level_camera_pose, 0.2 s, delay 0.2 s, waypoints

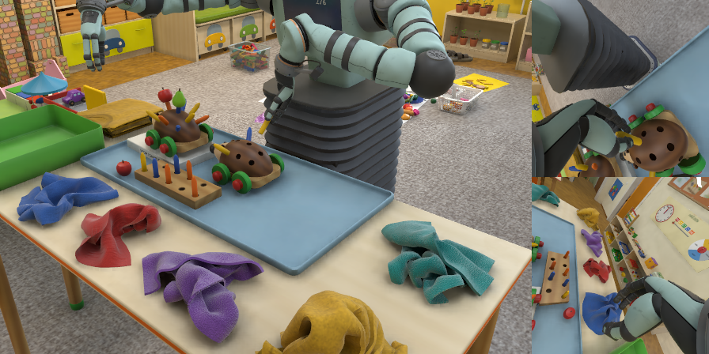R -383 343 1187, 1 100 0, -2 0 -100, 32, tips 13 17 105, 20 61 105, 5 62 106. L 6 464 1151, -53 76 -38, -18 -54 -82, 5, tips 13 -30 104, 20 -47 105, 5 -49 105. Base. Camera 609, 0 47 88, 100 1 0
R404586547501600500498500400032t500500500i500500500m500500500 L501616538447576462482446418005t500500500i500500500m500500500 B500500500

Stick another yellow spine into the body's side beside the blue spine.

Ri500499500 L503622539441573465470440426000t499497499i499502500m500502499
